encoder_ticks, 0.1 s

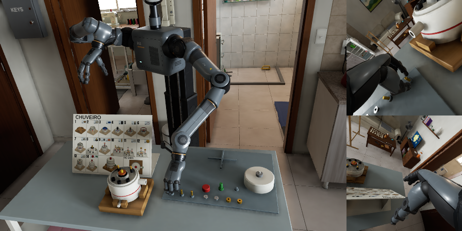R joints 93 48 -59 104 -111 94 -108, 505 24 1291, 0 0 -100, 100 0 0, 96, tips 17 -13 122, 29 106 123, 6 107 125, -18 107 121. L joints 7 65 -36 84 29 -34 58, 543 509 877, 0 0 -100, -94 -35 0, 9, tips 17 -28 124, 25 -64 125, 6 -44 75, -13 -40 67. Torso joints 805. Camera 1138 1142 1717, -63 -61 -48, -66 74 -8
3101,2590,1377,3226,782,3120,823,96,17,-13,122,29,106,123,6,107,125,-18,107,121,2123,2792,1636,3009,2380,1659,2710,9,17,-28,124,25,-64,125,6,-44,75,-13,-40,67,805

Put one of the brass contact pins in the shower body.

3101,2590,1377,3225,781,3120,822,96,17,-13,122,29,106,124,6,107,125,-18,107,121,2124,2792,1636,3009,2380,1659,2710,7,17,-31,124,25,-62,125,6,-44,75,-13,-40,67,805
